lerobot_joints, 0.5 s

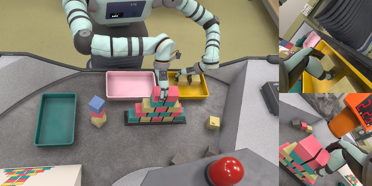R joints 110 26 -72 84 95 -114 125, 597 56 249, 1 -2 -100, 99 -14 1, 61, tips 13 2 105, 18 76 105, 3 76 106. L joints 26 64 -15 107 129 -98 -46, 417 289 41, 0 0 -100, 23 97 0, 43, tips 13 -12 105, 18 -67 105, 3 -68 105. Torso joints 124. Base. Camera 1037 -256 1031, -49 24 -84, 25 96 13
{"right_j1.pos": 110.5, "right_j2.pos": 26.4, "right_j3.pos": -71.6, "right_j4.pos": 84.2, "right_j5.pos": 94.6, "right_j6.pos": -113.8, "right_j7.pos": 124.6, "right_grip.pos": 76, "right_thumb_x.pos": 12.6, "right_thumb_y.pos": 2.2, "right_thumb_z.pos": 104.5, "right_index_x.pos": 17.7, "right_index_y.pos": 75.7, "right_index_z.pos": 105.4, "right_middle_x.pos": 3.3, "right_middle_y.pos": 76.3, "right_middle_z.pos": 105.7, "left_j1.pos": 25.9, "left_j2.pos": 64.1, "left_j3.pos": -15.4, "left_j4.pos": 106.9, "left_j5.pos": 128.7, "left_j6.pos": -98.1, "left_j7.pos": -46.0, "left_grip.pos": 54, "left_thumb_x.pos": 13.1, "left_thumb_y.pos": -11.5, "left_thumb_z.pos": 104.6, "left_index_x.pos": 17.6, "left_index_y.pos": -67.4, "left_index_z.pos": 105.4, "left_middle_x.pos": 3.1, "left_middle_y.pos": -67.9, "left_middle_z.pos": 105.2, "t1.pos": 124.0, "forward.pos": 0.0, "left.pos": 0.0, "turn_left.pos": 0.0}

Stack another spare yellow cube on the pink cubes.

{"right_j1.pos": 111.4, "right_j2.pos": 29.5, "right_j3.pos": -68.8, "right_j4.pos": 86.5, "right_j5.pos": 96.1, "right_j6.pos": -113.2, "right_j7.pos": 118.5, "right_grip.pos": 78, "right_thumb_x.pos": 12.6, "right_thumb_y.pos": 1.0, "right_thumb_z.pos": 104.4, "right_index_x.pos": 17.7, "right_index_y.pos": 76.5, "right_index_z.pos": 105.4, "right_middle_x.pos": 3.3, "right_middle_y.pos": 77.3, "right_middle_z.pos": 105.6, "left_j1.pos": 26.9, "left_j2.pos": 68.3, "left_j3.pos": -13.3, "left_j4.pos": 111.1, "left_j5.pos": 130.7, "left_j6.pos": -95.1, "left_j7.pos": -39.0, "left_grip.pos": 37, "left_thumb_x.pos": 12.7, "left_thumb_y.pos": -19.6, "left_thumb_z.pos": 103.8, "left_index_x.pos": 17.6, "left_index_y.pos": -60.3, "left_index_z.pos": 104.5, "left_middle_x.pos": 3.6, "left_middle_y.pos": -63.5, "left_middle_z.pos": 104.4, "t1.pos": 124.1, "forward.pos": 0.0, "left.pos": -0.1, "turn_left.pos": 0.0}
